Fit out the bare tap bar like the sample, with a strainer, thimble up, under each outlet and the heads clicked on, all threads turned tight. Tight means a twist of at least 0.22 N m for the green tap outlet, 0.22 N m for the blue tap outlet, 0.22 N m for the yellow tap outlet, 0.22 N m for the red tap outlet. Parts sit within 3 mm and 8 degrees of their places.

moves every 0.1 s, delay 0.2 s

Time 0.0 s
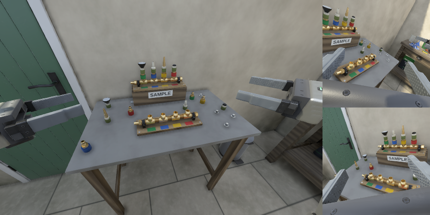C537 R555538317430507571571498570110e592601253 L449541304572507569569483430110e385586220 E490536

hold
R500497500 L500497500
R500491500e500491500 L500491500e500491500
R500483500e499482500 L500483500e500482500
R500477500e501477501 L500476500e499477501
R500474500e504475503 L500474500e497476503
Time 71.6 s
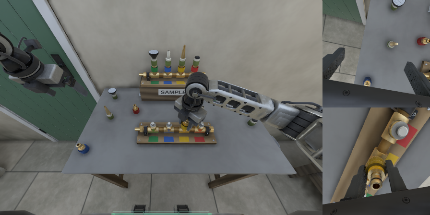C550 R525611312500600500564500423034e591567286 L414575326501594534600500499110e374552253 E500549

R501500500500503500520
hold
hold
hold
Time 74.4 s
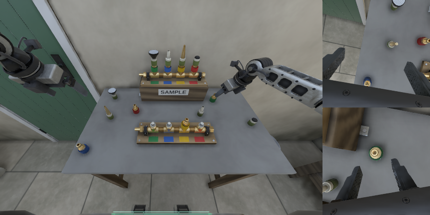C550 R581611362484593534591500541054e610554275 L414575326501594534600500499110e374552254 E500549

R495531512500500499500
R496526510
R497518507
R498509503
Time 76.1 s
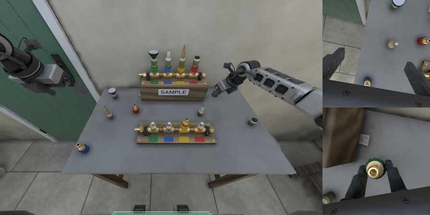C550 R578610368485593534591499541034e605554280 L414575326501594534600500499110e374552254 E500549

R490451492
R479459485
R468476476499499500500
R461493470
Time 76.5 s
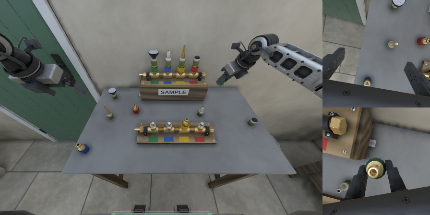C550 R572587363485593534591499541034e608547279 L414575326501594534600500499110e374552254 E500549

R458504468
R457508467
R457508467500499501500
R457508467
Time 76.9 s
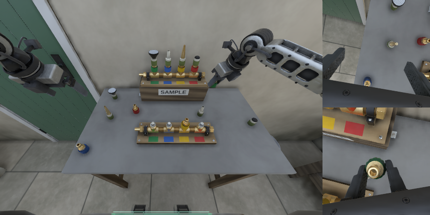C550 R556588351485593533591499542034e609548278 L414575326501594534600500499110e374552253 E500549

R457508468
R457508468
R457508467
R457508467500499500500
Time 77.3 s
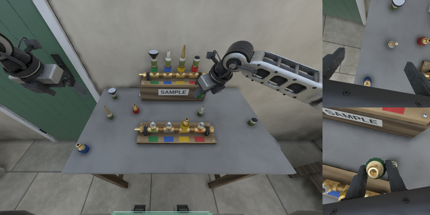C550 R535592335484593534590500543034e606551280 L414575326501594534600500499110e374552253 E500549

R457508468
R457508468
R457508467
R458507467e466509518
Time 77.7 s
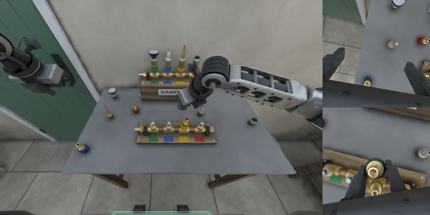C550 R516595321484593534590500543034e596556287 L414575326500594534600500499110e374552254 E500549

R459507468
R461507471499499500500
R469505476
R478504483500500501500
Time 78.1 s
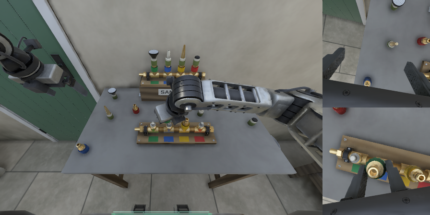C550 R500598309484593533590500544034e580560295 L414575326500594534600500499110e374552254 E500549

R489502491
hold
R500500500
hold
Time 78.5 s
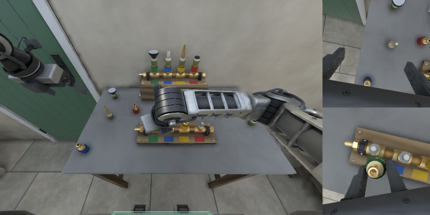C550 R494599305483593533590500544034e573562296 L414575326501594534600500499110e374552254 E500549

R499500502
R496502508
R493503515
R492505516501500499500
R493505514
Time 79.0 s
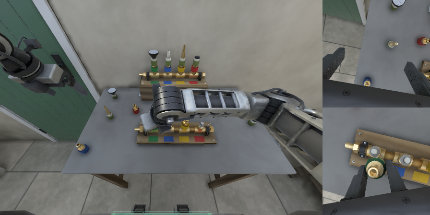C550 R493600308483593533590500544034e572562296 L414575326501594534600500499110e374552254 E500549

R495507510
R497508506
R499510502
R499511500
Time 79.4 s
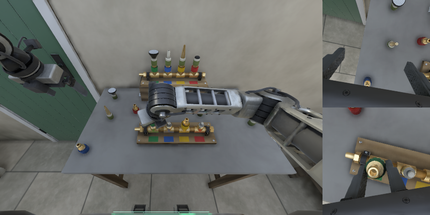C550 R490604313484593534590499544034e570563297 L414575326501594534600500499110e374552254 E500549

R500511500
R500510500
R500507500
R500505500
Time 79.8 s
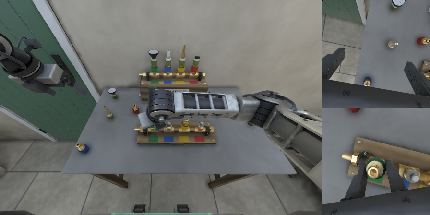C550 R490608313484593534590499544034e570565296 L414575326501594534600500499110e374552254 E500549

hold
hold
R500501500500500500512
hold
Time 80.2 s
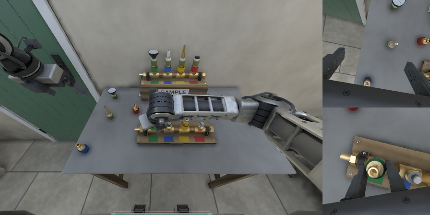C550 R490609313484593534590499544034e571565295 L414575326501594534600500499110e374552254 E500549

hold
hold
R500500500499500500500
R500500500493500497500
R500500501487500494500
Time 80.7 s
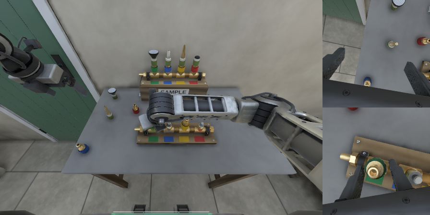C550 R490609313484593534590499544046e571566295 L414575326501594534600500499110e374552254 E500549

R500500501485500493500
R500501500485500493500
R500501500485500493500
R500501499487496493500
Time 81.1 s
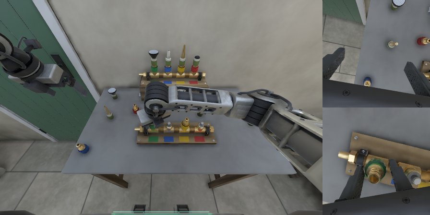C550 R490609313492598516590500544046e565563297 L414575326501594534600500499110e374552254 E500549

R500500499492476495500
R500500500497455498500
R500500501500445499500
R500500500501443500500
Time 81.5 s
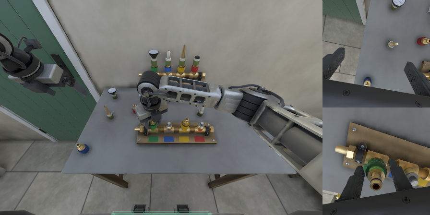C550 R490610313500600499570500572046e561560299 L414575326501594534600500499110e374552254 E500549

R500500500500443500500
R500500500500443500500
R500500500500443500500
R500500500500443500500
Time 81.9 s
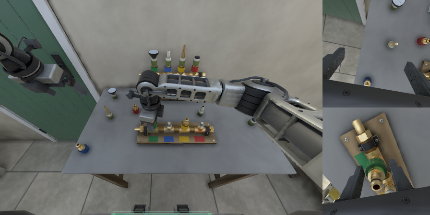C550 R490610313500600500492500600046e561555301 L414575326501594534600500499110e374552254 E500549

R500500500500443500500
R500500500500443500500
R500500500500444500500
R500500500500444500500
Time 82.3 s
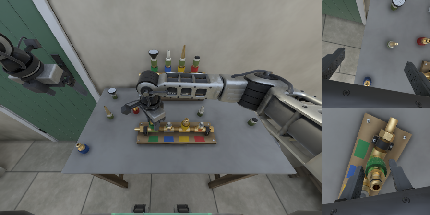C550 R490610313500600500426500567046e561551302 L414575326501594534600500499110e374552254 E500549

R500500500500443500500
R500500500500443500500
R500500500500443500500
R500500500500443500500
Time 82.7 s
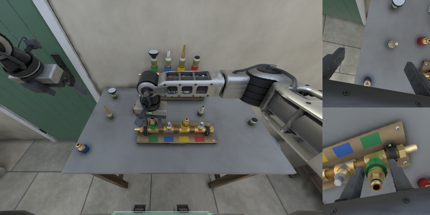C550 R490610313500600500401500489046e561548303 L414575326501594534600500499110e374552254 E500549

R500500500500443500500
R500500500500447500500
R500500500500467500500
R500500500500488500500
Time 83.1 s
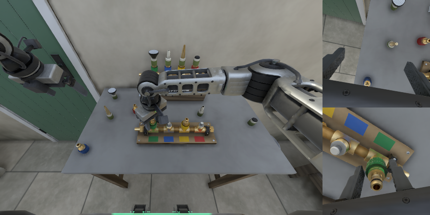C550 R490610313499600500442500418046e561545303 L414575326501594534600500499110e374552254 E500549

hold
hold
R500500500500500500460
R500500500500500500460
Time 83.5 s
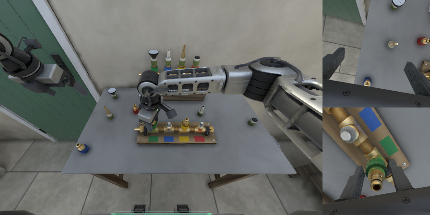C550 R490610313499600500460500409046e561545303 L414575326501594534600500499110e374552254 E500549

R500500500500500500465
hold
R500500500500504500500
R500500500500525500500
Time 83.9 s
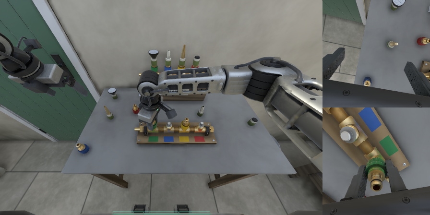C550 R490610313499600500460500408034e561545303 L414575326501594534600500499110e374552254 E500549

R500501500500547500500e499507499
R500501500500556500500
R500501500500558500500
R500501500500559500500
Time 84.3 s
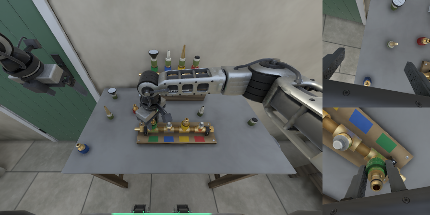C550 R490610313500600500423500436034e561547303 L414575326501594534600500499110e374552254 E500549

R500501500500559500500
R500501500499559500500
R500501500499559500500e500512497
R500501500500559500500
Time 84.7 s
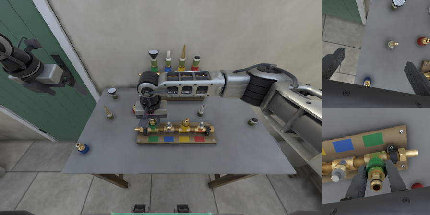C550 R490610313500600500402500519034e561550302 L414575326501594534600500499110e374552254 E500549

R500501500500559500500
R500501500500559501500
R500501500500559501500
R500501500500559500500
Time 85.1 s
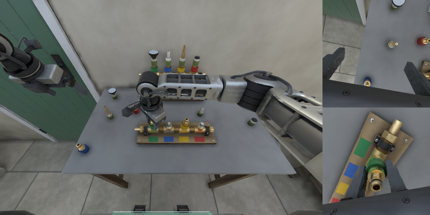C550 R490610313500600500462500592034e561555301 L414576326501594534600500499110e374552253 E500549

R500501500500558500500
R500501500500558501500
R500501500500559501500
R500501500500559500500
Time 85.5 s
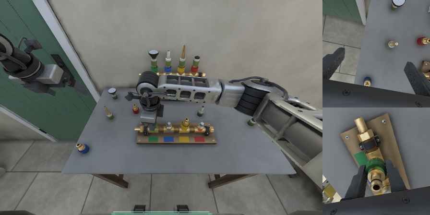C550 R490610313500600500547500589034e561558300 L414576326501594534600500499110e374552253 E500549

R500501500500559500500
R500501500500559501500e499515494
R500501500500559500500
R500501500500559500500
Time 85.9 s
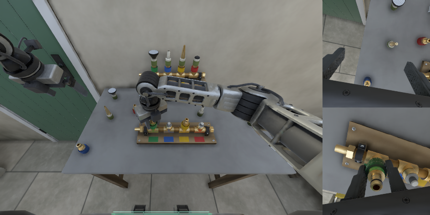C550 R490610313500600500595500531034e560564298 L414576326501594534600500499110e374552253 E500549

R500501500500559500500e500504498
R500501500500559500500
R500501500500558500500e501499500
R500501500500558500500
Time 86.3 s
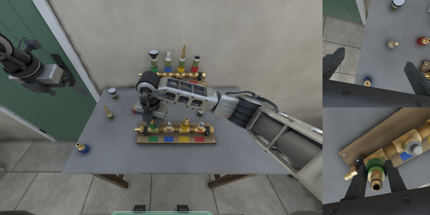C550 R490610313500600499584499446034e559567296 L414575326501594534600500499110e374552254 E500549

R500501500500555500500
R500501500500535500500
hold
R500501500500502500500
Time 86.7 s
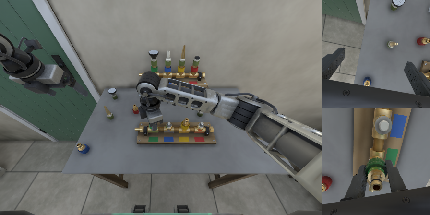C550 R490611313500600500516500401034e559569295 L414576326501594534600500499110e374552253 E500549

hold
hold
R500501500500499500512
hold
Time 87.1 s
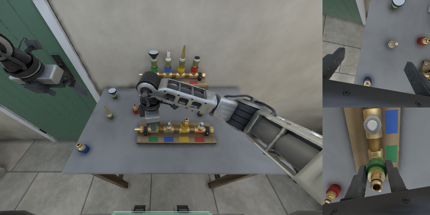C550 R490611313500600499514500401034e559569295 L414576326501594534600500499110e374552253 E500549

hold
hold
R500499500500496500500
R500499500500476500500
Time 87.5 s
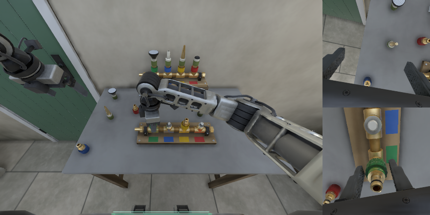C550 R490611313500600499515499401046e559569295 L414576326501594534600500499110e374552253 E500549

R500499500501454500500
R500500500501443500500
R500500500500441500500
R500500501500441500500
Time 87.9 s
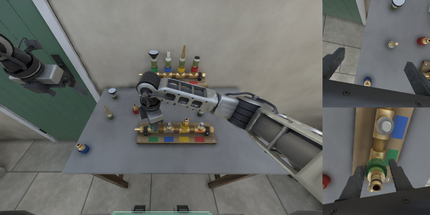C550 R490611313500600500566500425046e560565297 L414576326501594534600500499110e374552253 E500549

R500500501500442500500
R500499500500442500500
R500499500500441500500
R500500500500441500500
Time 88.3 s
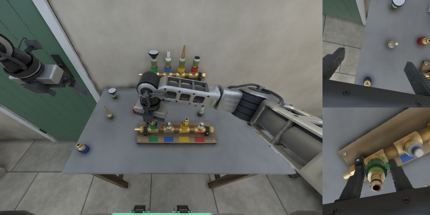C550 R490611313500600500600500492046e561560299 L414576326501594534600500499110e374552253 E500549

R500500500500441500500
R500500500500441500500
R500500500500442500500
R500500500500442500500
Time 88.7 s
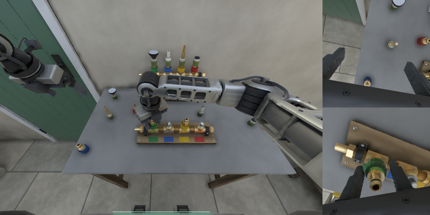C550 R490611313500600500570500572046e561555301 L414576326501594534600500499110e374552253 E500549

R500500500500441500500
R500500500500441500500
R500500500500441500500
R499500500500441500500
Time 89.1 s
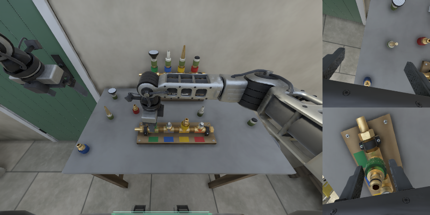C550 R490611313500600500489500599046e561551302 L414576326501594534600500499110e374552253 E500549

R500500499500441500500
R500500500500442500500
R500500500500442500500
R500500500500441500500
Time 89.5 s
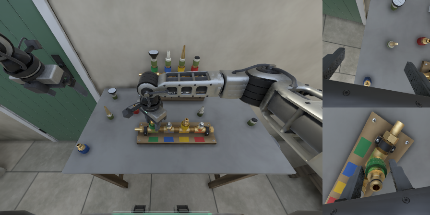C550 R490611313500600500416500555046e561548303 L414576326501594534600500499110e374552253 E500549

R500500500500445500500
R500500500500466500500
R500500500500488500500
R500500500500498500500
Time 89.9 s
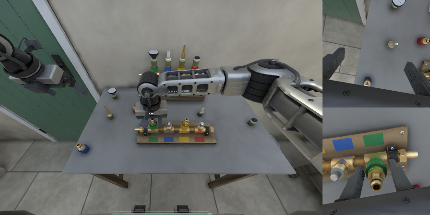C550 R490611313500600500403500475046e561546303 L414576326501594534600500499110e374552253 E500549

hold
R500500500500500500460
R500500500500500500460
R500500500500500500462
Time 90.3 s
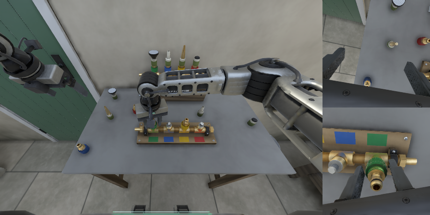C550 R490611313500600500404500473038e561546303 L414576326501594534600500499110e374552253 E500549

hold
R500500500500504500500
R500500500500525500500
R500500500500547500500
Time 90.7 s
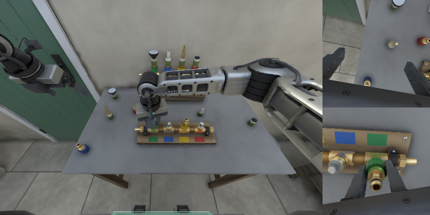C550 R490611313500600500403500475033e561546303 L414576326501594534600500499110e374552253 E500549

R500500500500556500500
R500500500500558500500
R500500500500559500500
R500500500500559500500
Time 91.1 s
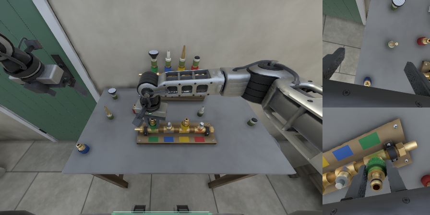C550 R490611313500600500408500539033e561548303 L414576326501594534600500499110e374552253 E500549

R500500500500559500500e501510498
R500500500500559500500
R500500500500559500500
R500500500500559500500
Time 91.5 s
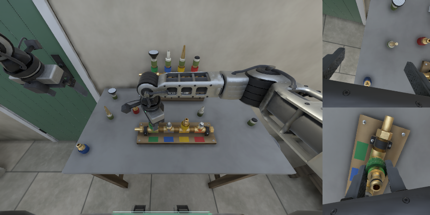C550 R490610313500600500483500599033e561551302 L414575326501594534600500499110e374552253 E500549

R500500500500559501500
R500500500500559501500
R500500500500559500500
R500500500500559500500
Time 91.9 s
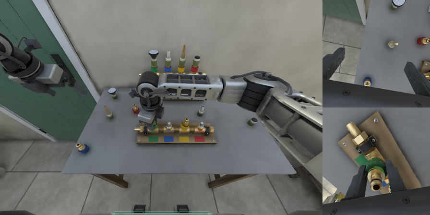C550 R490611313500600500556500583033e561555301 L414575326501594534600500499110e374552254 E500549

R500500500500558500500
R500500500500558500500
R500500500500559501500
R500500500500559501500
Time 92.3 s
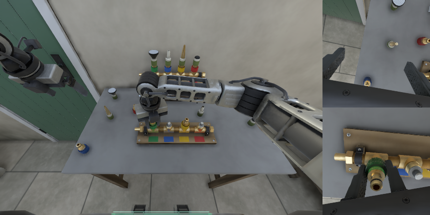C550 R490611313501600500600499499033e561559300 L414575326501594534600500499110e374552254 E500549

R500500501500559500500e498515494
R500500501500559500500
R500500500500559500500
R500500500500555500500
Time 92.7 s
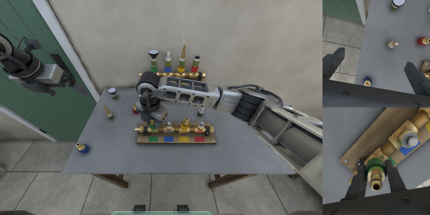C550 R490611313500600500562499422033e560565297 L414575326501594534600500499110e374552254 E500549

R500500500500534500500
R500500500500512500500
hold
hold
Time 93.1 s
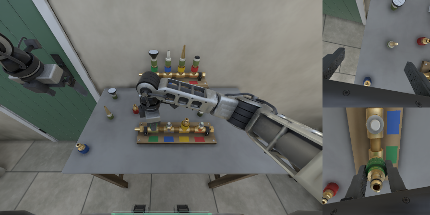C550 R490611313500600499515499401033e559568296 L414575326501594534600500499110e374552254 E500549

R500500500500500500512
hold
hold
hold
